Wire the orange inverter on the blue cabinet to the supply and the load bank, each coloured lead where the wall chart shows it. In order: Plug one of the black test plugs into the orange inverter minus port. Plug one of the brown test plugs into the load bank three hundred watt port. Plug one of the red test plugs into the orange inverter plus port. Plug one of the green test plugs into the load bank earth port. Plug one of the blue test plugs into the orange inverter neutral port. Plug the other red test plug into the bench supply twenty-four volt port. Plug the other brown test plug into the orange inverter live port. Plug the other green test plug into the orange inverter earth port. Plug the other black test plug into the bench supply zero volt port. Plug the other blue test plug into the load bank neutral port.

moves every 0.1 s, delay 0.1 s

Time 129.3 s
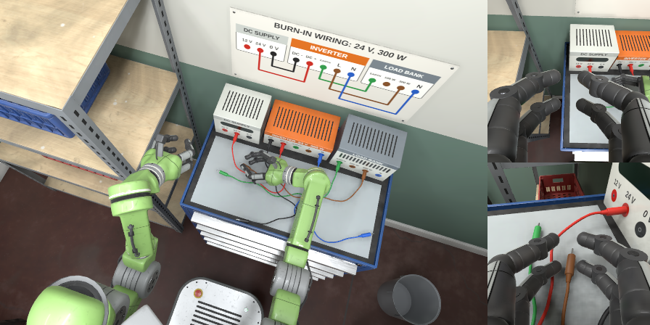C569 R505776352418543539544500590018t518483646i518517646m482517647r482483647e532749254 L458707339524564573595500469018t518517646i518483646m482483646r482517646e430735259

R502504502500505499500
R502504503500505500500
R501503502500503500500
hold
Rm500501500
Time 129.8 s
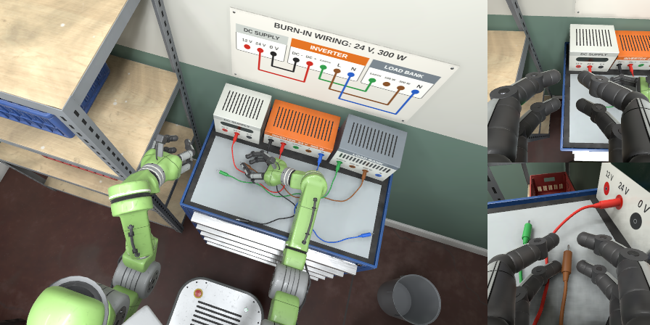C569 R506778354421543545549500587018t518483646i518517646m482517647r482483647e531751253 L458707339524564573595500469018t518517646i518483646m482483646r482517646e430735259

hold
hold
R500500498501501500500
R500501497501501501500t500502500i500497500m500498500r500503499
Rt500504501i500495500m500495500r500506500
Rr500505500
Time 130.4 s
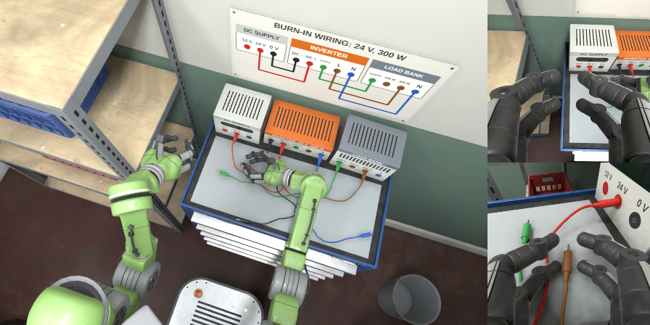C569 R506778354422542546550500586017t518483646i518517646m482517647r482484647e531751252 L458707339524564573595500469018t518517646i518483646m482483646r482517646e430735259

Rt500504500i500495500m500495500r500505500
Rt500506500i500495500m500495500r500506500
Rt500506500i500495500m500495500r500507499
Rt500505500i500495500m500500499r500502499
Rt500506500i500495500m500500499
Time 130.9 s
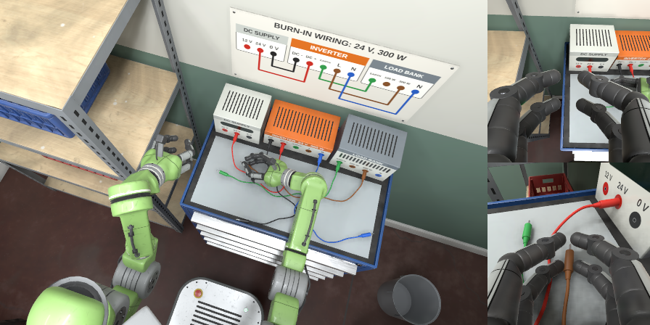C569 R506778354422542546550500586002t518491647i518509647m482512648r482487648e531751252 L458707339524564573595500469018t518517646i518483646m482483646r482517646e430735259

Rt500498500i500502500m500497499r500504499
Rr500505499
Rm500496499
Rm500495499r500506498
Rr500507498
